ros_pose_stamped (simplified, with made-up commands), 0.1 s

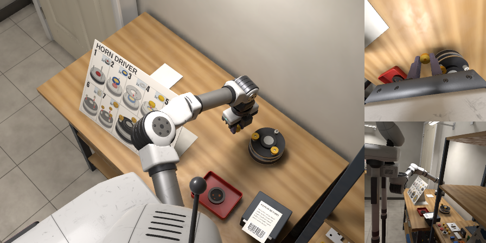R 700 343 902, 0 1 -100, 100 -10 0, 24. Base. Camera 97 -155 2195, 31 42 -85, 79 -62 -1
pose: {position: {x: 0.7003, y: 0.3432, z: 0.9021}, orientation: {x: -0.740, y: -0.672, z: -0.002, w: 0.004}}
gripper: {position: 0.0236}
base: {forward: 0.0000, left: 0.0000, turn_left: 0.000}

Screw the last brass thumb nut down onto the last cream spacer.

pose: {position: {x: 0.7386, y: 0.3137, z: 0.9260}, orientation: {x: -0.641, y: -0.768, z: -0.001, w: 0.004}}
gripper: {position: 0.0206}
base: {forward: 0.0000, left: 0.0001, turn_left: 0.000}
